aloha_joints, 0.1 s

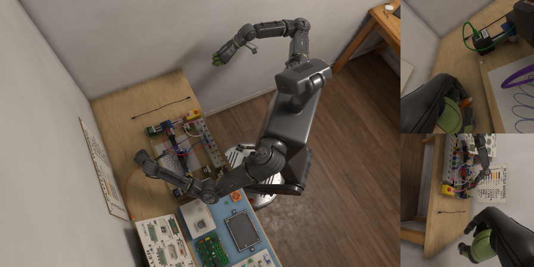R joints 34 81 -27 127 96 -47 -65, 440 -252 225, 67 0 -74, 0 100 0, 10, tips 15 29 124, 15 64 125, 6 44 74, -10 41 66, -21 39 59. L joints 36 33 -16 69 55 -67 -28, 590 323 -2, -2 -3 -100, -88 47 0, 10, tips 17 -29 106, 18 -64 108, 6 -44 74, -10 -41 66, -22 -39 60. Torso joints 457. Base. Camera 209 638 1424, 11 -37 -92, -93 -37 3
[0.631, 0.577, -0.288, 1.202, 0.965, -1.173, -0.486, 0.10, 0.017, -0.029, 0.106, 0.018, -0.064, 0.108, 0.006, -0.044, 0.074, -0.010, -0.041, 0.066, -0.022, -0.039, 0.060, 0.593, 1.413, -0.466, 2.217, 1.668, -0.822, -1.142, 0.10, 0.015, 0.029, 0.124, 0.015, 0.064, 0.125, 0.006, 0.044, 0.074, -0.010, 0.041, 0.066, -0.021, 0.039, 0.059, 0.457, 0.000, 0.000, 0.000]

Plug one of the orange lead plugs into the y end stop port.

[0.630, 0.574, -0.288, 1.194, 0.965, -1.166, -0.492, 0.10, 0.017, -0.029, 0.106, 0.017, -0.064, 0.108, 0.006, -0.043, 0.075, -0.010, -0.041, 0.066, -0.021, -0.039, 0.059, 0.593, 1.413, -0.466, 2.216, 1.668, -0.822, -1.142, 0.11, 0.016, 0.029, 0.124, 0.014, 0.064, 0.126, 0.006, 0.044, 0.074, -0.010, 0.041, 0.066, -0.021, 0.039, 0.059, 0.457, 0.000, 0.000, 0.000]
